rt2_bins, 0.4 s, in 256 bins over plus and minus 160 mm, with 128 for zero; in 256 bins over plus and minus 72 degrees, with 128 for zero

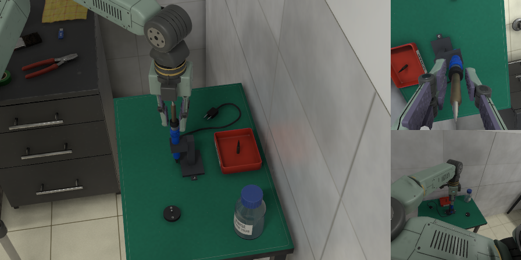R 624 115 170, 0 0 -100, -98 18 0, 27. Camera 619 -687 1020, 4 67 -74, 100 -8 -2

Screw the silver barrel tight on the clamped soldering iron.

0 128 128 128 128 128 197 255
